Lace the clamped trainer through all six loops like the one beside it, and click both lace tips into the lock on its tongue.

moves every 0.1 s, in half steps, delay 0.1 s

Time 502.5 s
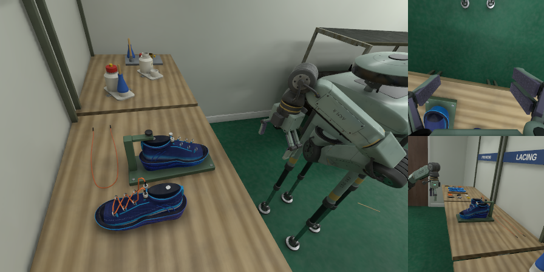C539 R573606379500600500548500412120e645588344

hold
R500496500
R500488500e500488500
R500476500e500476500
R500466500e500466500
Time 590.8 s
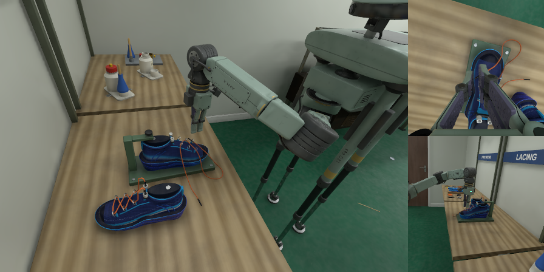C539 R504605396498600492545494411010e573566344

R491502511455582497500
R493504511451576493500
R493502509451566489500
R493504509455554489500
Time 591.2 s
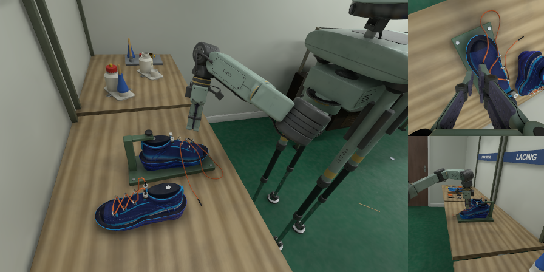C539 R502605398489593465488464408010e568560351

R495504507465538490500
R496508502477524494500
R498512496488512497500
R497518490496504498500
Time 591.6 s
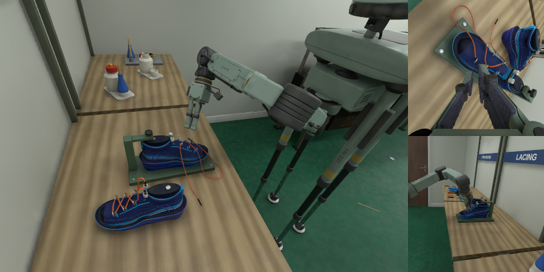C539 R501607399481582446458443429010e564556358

R494524483
R497518486
hold
R500500500
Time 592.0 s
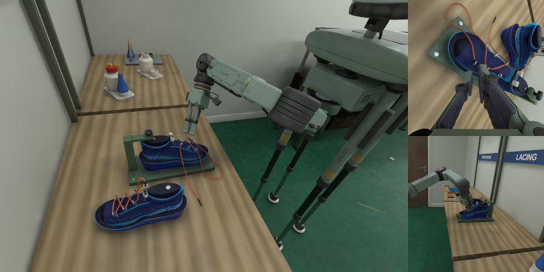C539 R500611397481581444457442431010e564557357

hold
R498500500502500500500
R495504494509506493500
R493510489518514484500
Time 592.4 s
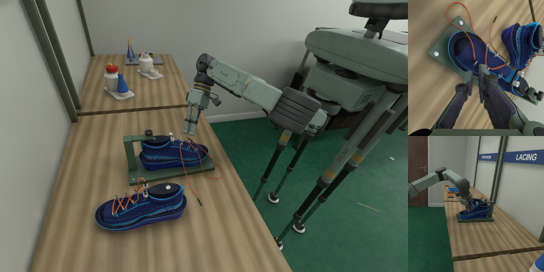C539 R500611397481582446456443430010e564557357

R495514486517512486500
R495514488511508493500
R497512492
R497512494
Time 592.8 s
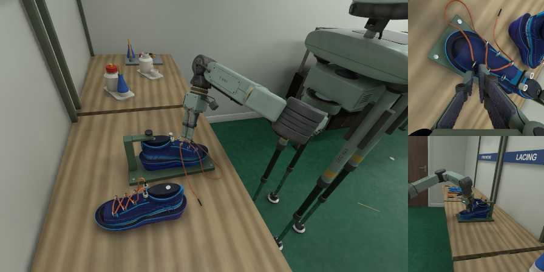C539 R499613394484588456446455429010e566561352

R500508496500500498500
hold
hold
R500500502500500500490
hold
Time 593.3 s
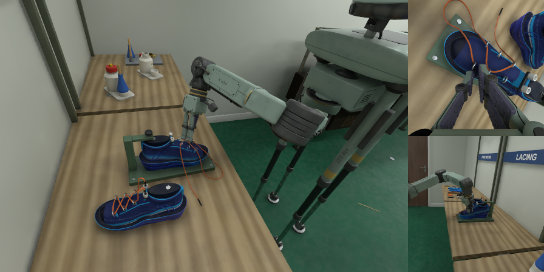C539 R499615393485589456446455429010e566562351

hold
hold
hold
hold
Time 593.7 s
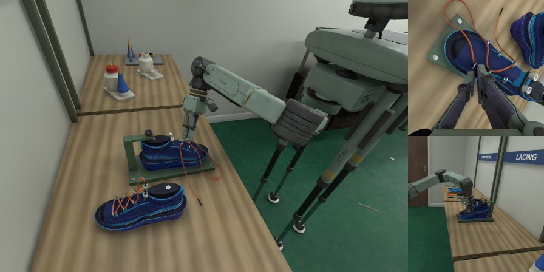C539 R499615394485589456446456429004e566562351

hold
hold
R492498503
R485496506500500500500
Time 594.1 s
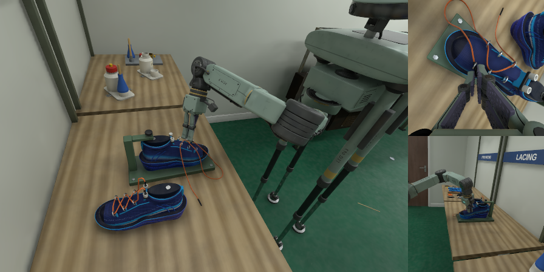C539 R499615394485589456446456428003e566562351

R477490514508496501500
R478486520522490498500
R482480522539480492500
R486476520553472488500
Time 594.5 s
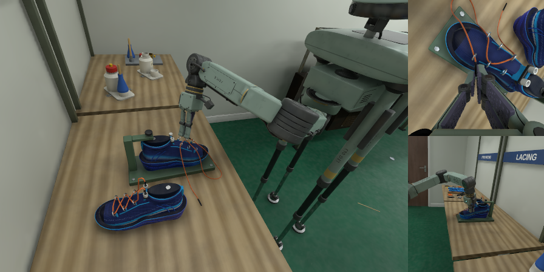C539 R495613396488592462449462423002e564563353

R490478515555472490500
R492478515548476495500
R495472533535486504500
R496466559524496516500
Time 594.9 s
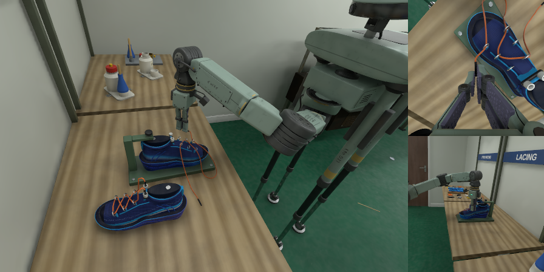C539 R492608400498600498464497407002e564570349

R494462573518500520500
R490458577516500520500
R484454580516500518500
R478452581518500518500
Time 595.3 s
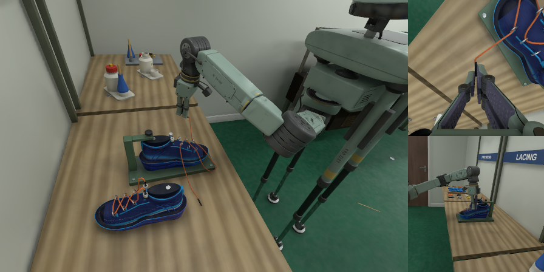C539 R491600414485598513466507406002e563570350

R475450583518500518500
R473450583516500516500
R474452579512500515500
R476454573509500511500
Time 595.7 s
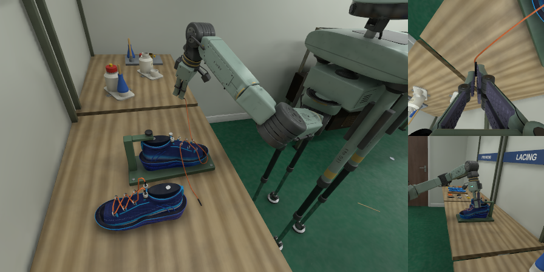C539 R486589432473593524465514408002e558568356

R477456569507500507500
R480462562
R482466556e473488551
R483470550e467506552
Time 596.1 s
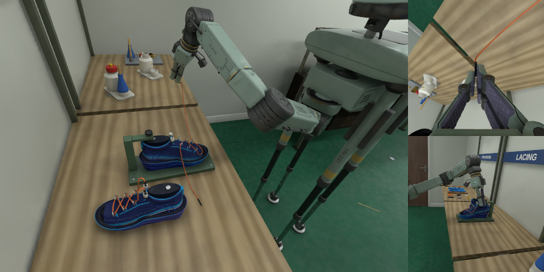C539 R481580447468591528464516408002e552563366

R489492529498500498500e474510537
R497518510493500493500e484508522
R503564488482502482500
R507608475473502471500
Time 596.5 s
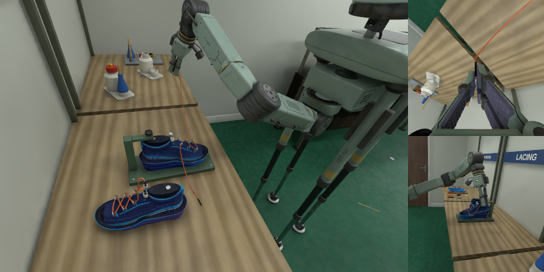C539 R478578454470592527464515408002e547564375

R507630473473502469500e484524516
R507630473475502474500
R508620477482502482500
R506612481487502487500
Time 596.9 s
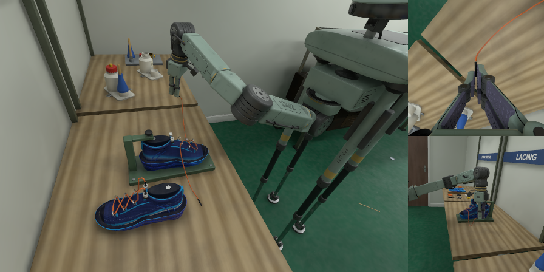C539 R480603448490599509465505407002e543569378

R505604485491502491500
R505594487493502493500
R503576492495502494500
R499558494
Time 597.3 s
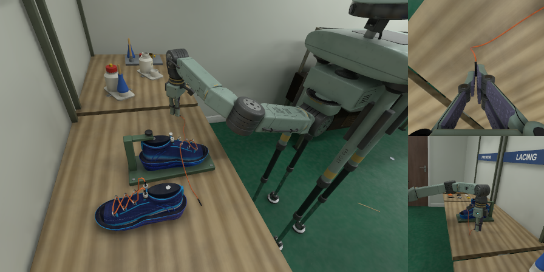C539 R481626445498600501463501407002e541579377

R492532499
R484516502500500500500
R473508507
R463506512
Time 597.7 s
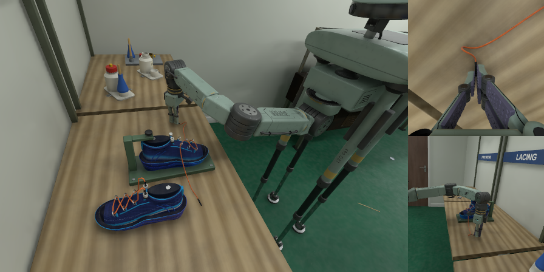C539 R479634444500600501463500407002e540583377

R454504519
R452502519
R469502513
R490500505500500502518
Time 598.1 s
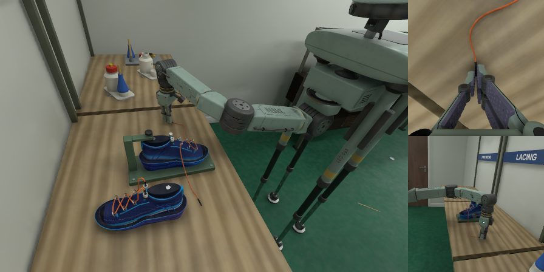C539 R470635448500600500463501407002e536584386

hold
hold
hold
hold
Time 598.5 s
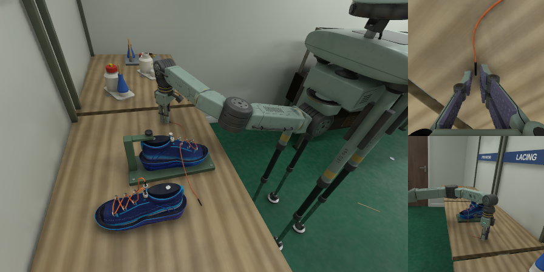C539 R469635448500600501463500407019e536584387

hold
R500498498
R506484497
R515472494
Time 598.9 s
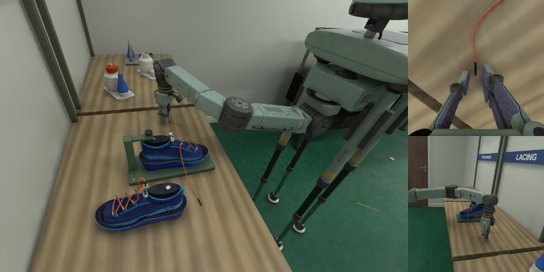C539 R469635448500600501463500407024e536584387

R535474486
R548486479
R535496484
R514500495
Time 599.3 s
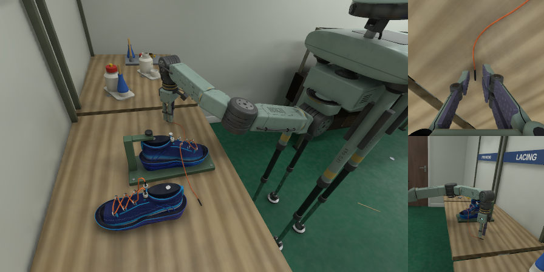C539 R476630446499600500463500407024e538581381

hold
hold
hold
hold
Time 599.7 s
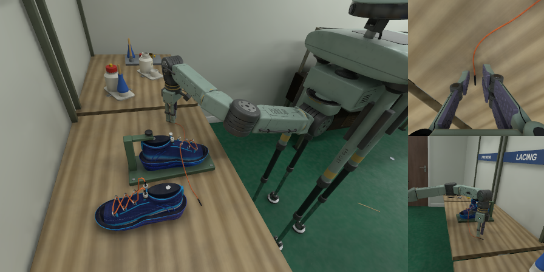C539 R477630445500600501463500407024e539581379

R500514502500496500500
R500528504500494500500
R500528504
R500522502
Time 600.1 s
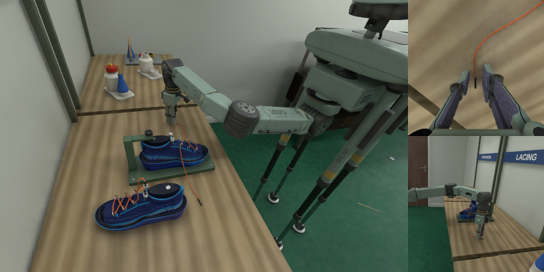C539 R477634445500600500465500406024e539582379

R502514500
R500510498500500500486
R500514500
R500516500500500498490
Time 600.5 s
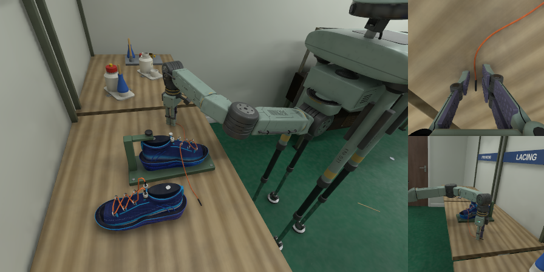C539 R477636445499600500465500406022e539584379

R502516500500500498490
R502514500500498500485
hold
R500514498
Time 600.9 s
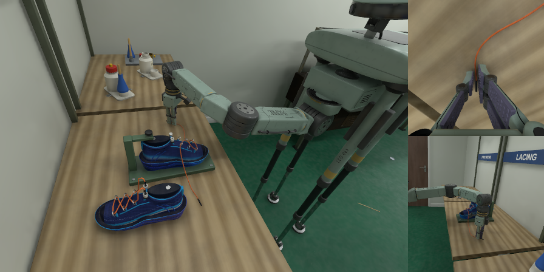C539 R478636446500600500466500406004e539584380

hold
hold
hold
hold
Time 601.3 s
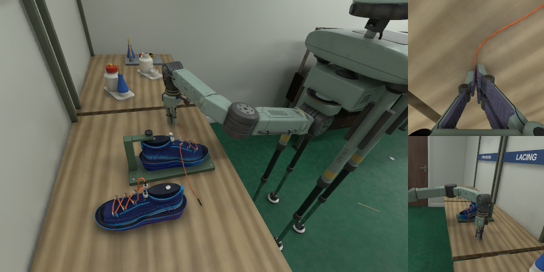C539 R477636445500600500466500406002e539584379

hold
R500494500
R500476498
R503464490502490500500
